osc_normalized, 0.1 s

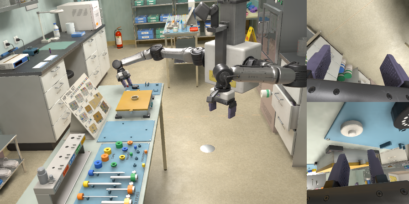R 343 -698 66, -1 64 -77, -100 -1 0, 36. L 525 358 264, 0 0 -100, 0 -100 0, 94. Base. Camera 1450 1110 864, -54 -73 -42, -78 62 -8

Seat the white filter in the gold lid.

[0.001, -0.002, -0.022, 0.000, 0.000, 0.000, 0.23, 0.000, 0.000, 0.000, 0.000, 0.000, 0.000, -1.00, 0.000, 0.000, 0.000]
